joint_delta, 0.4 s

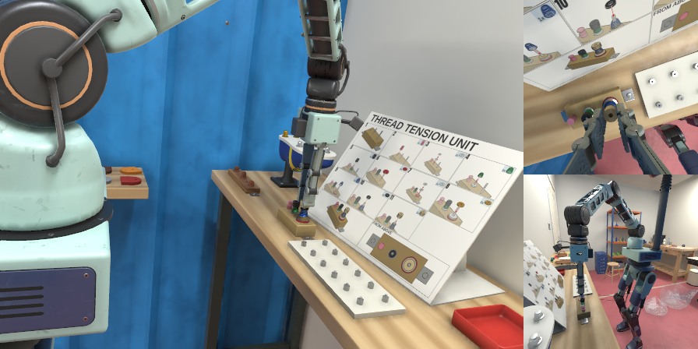R joints -20 51 25 78 -24 55 -125, 516 346 89, 1 1 -100, -7 -100 -1, 19. Torso joints 423. Base. Camera 84 -463 372, 36 90 -27, 93 -33 12

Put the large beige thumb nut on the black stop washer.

R433484390498606484952481 B500500500
